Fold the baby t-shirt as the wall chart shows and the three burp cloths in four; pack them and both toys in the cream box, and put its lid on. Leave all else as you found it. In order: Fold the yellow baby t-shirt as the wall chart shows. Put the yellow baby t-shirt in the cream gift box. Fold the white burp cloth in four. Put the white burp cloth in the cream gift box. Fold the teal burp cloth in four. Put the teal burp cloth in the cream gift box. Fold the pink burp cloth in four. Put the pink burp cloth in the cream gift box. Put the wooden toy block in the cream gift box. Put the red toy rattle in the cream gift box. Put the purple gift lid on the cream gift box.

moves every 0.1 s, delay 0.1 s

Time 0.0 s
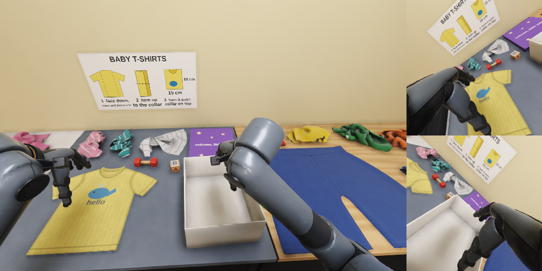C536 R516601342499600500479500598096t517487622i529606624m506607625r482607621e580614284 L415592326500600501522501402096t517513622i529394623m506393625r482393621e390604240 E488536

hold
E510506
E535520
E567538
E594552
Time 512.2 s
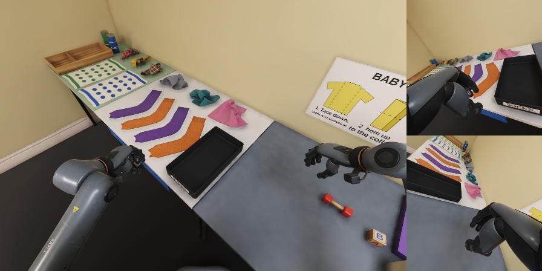C549 R591627325500600500473500596030t517524623i526570625m506570624r485570621e599609218 L441635334526595517500518402024t517473623i525433625m506433624r486433621e410615219 E500549

B497500583
B497500580
B497500577
B497500574
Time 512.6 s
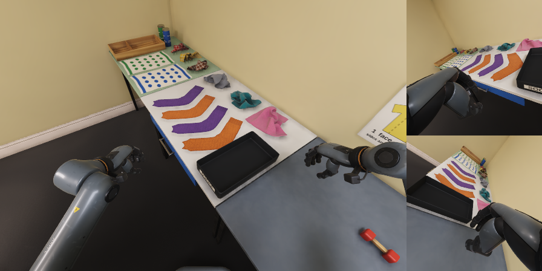C549 R591627325500600500473500596030t517524623i526570625m506570624r485570621e599609222 L441635335526595518501518402024t517473623i525433625m506433624r486433621e411615216 E500549

B497500570
B498500565
B498500559
L501500500 B498500553
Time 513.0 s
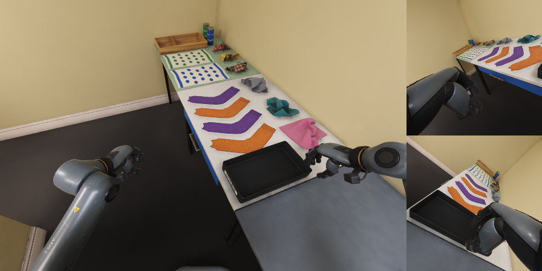C549 R591627326500600500473500596030t517524623i526570625m506570624r485570621e600609222 L441635335526595518501518402024t517473623i525433625m506433624r486433621e411615216 E500549

B498500546
R501500499 B498500540
B499500533
B499500526
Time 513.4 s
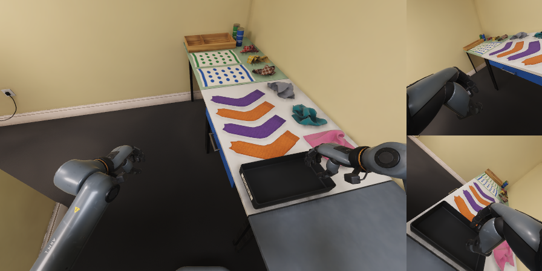C549 R591627325500600500473500596030t517524623i526570625m506570624r485570621e600609220 L441635335526595518501518402024t517473623i525433625m506433624r486433621e411615217 E500549

L501500501 B499500518
R501500500 L501500501499501500500 B499500511
R501500499500501500500 L501499500
L500499500500500500500 B494500500
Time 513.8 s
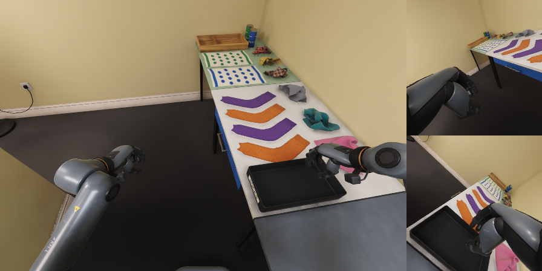C549 R592627325500600500473500596030t517524623i526570625m506570624r485570621e599609221 L442635335526595517500517401024t517473623i525433625m506433624r486433621e411615217 E500549

B486500499
B476500499
B467500500
B459500500
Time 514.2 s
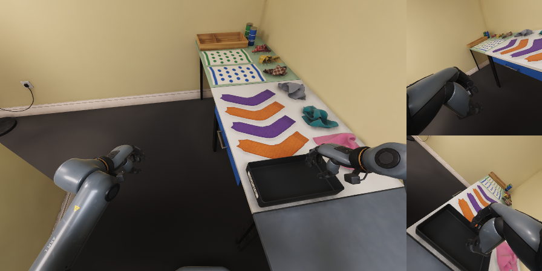C549 R592628325500600499474501597030t517524623i526570625m506570624r485570621e599609222 L441635334526595517500517401024t517473623i525433625m506433624r486433621e410615217 E500549

B452500501
R500499499 B446500501
B440500501
B436500500
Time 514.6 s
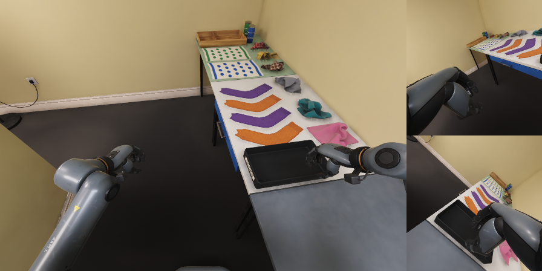C549 R592627325500600499474501597030t517524623i526570625m506570624r485570621e599609224 L441635334526595517500517401024t517473623i525433625m506433624r486433621e410615219 E500549

B432500500
B430500500
B430500500
B430500500
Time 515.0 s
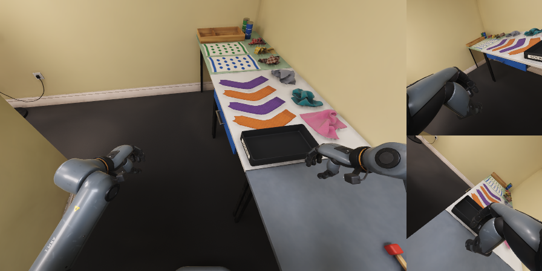C549 R592627325500600500474500597030t517524623i526570625m506570624r485570621e599609225 L441635335526595517500517402024t517473623i525433625m506433624r486433621e410615221 E500549

B432500500
B434500500
B439500500
B444500500
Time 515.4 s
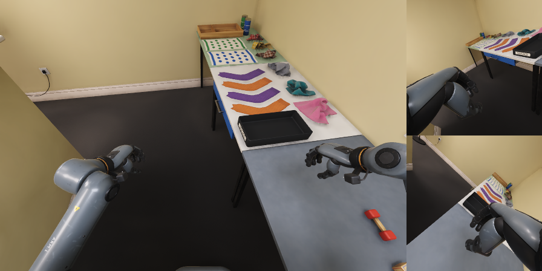C549 R592627325500600500474500597030t517524623i526570625m506570624r485570621e599609225 L441634335526595517500518402024t517473623i525433625m506433624r486433621e410615221 E500549

B450500500
B457500500
B465500500
B474500500
